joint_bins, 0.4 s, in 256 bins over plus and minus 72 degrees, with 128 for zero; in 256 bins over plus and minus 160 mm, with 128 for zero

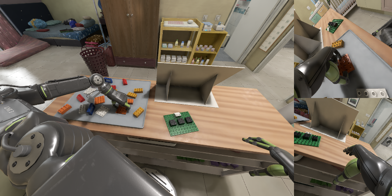R joints -13 57 12 132 -110 53 -166, 390 -241 72, 15 39 -91, 91 31 29, 96, tips 15 -12 123, 21 106 124, 4 106 125, -13 107 122, -28 104 102. L joints 110 102 -125 114 114 -58 -66, 308 376 13, 1 0 -100, -39 92 0, 30, tips 16 -16 109, 16 -78 109, 6 -44 71, -10 -40 63, -21 -39 57. Torso joints 341. Base. Head 33 47. Camera 86 44 510, 57 38 -73, 55 -84 0

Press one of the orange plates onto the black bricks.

128 128 128 128 128 128 128 255 128 128 128 128 128 128 128 128 128 128 128 128 128 128 128 129 129 134 131 127 123 134 40 128 128 128 128 128 128 128 128 124 128 128 124 128 127 125 128 128 128 128 128 128
